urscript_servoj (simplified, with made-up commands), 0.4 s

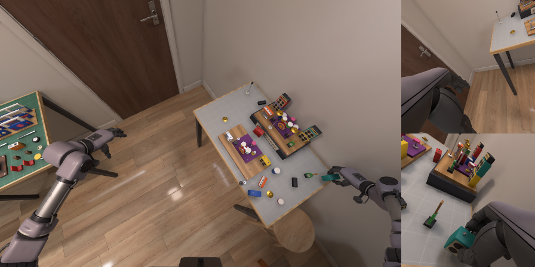R joints -10 58 50 111 -43 -73, 290 -699 876, 0 0 -100, 99 16 0, 24, tips 15 29 124, 22 68 125, 5 67 125, -11 40 59, -27 37 54. L joints -15 50 120 47 -58 1, 419 392 1030, 0 0 -100, -93 37 0, 96, tips 15 12 123, 26 -105 124, 5 -106 125, -16 -106 122, -40 -102 103. Torso joints 780. Base. Head 0 69. Camera 216 0 1707, 36 0 -93, 0 -100 0
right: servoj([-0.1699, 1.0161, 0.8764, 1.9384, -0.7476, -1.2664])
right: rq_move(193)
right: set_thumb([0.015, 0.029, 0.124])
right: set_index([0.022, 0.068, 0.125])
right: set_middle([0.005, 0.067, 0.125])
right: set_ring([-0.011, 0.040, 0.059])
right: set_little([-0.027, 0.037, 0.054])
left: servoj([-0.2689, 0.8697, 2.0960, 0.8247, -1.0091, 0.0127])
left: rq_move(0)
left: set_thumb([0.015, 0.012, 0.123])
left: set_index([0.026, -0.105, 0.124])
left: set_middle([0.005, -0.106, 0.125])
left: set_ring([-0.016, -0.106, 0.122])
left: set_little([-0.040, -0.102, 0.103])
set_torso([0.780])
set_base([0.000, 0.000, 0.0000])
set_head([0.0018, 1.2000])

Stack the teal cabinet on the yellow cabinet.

right: servoj([-0.3679, 1.0914, 1.3194, 1.6070, -0.5251, -0.6372])
right: rq_move(232)
right: set_thumb([0.016, 0.041, 0.121])
right: set_index([0.022, 0.062, 0.124])
right: set_middle([0.005, 0.060, 0.123])
right: set_ring([-0.011, 0.041, 0.057])
right: set_little([-0.027, 0.038, 0.052])
left: servoj([-0.2707, 0.8716, 2.0968, 0.8236, -1.0076, 0.0141])
set_base([0.000, 0.000, 0.0002])
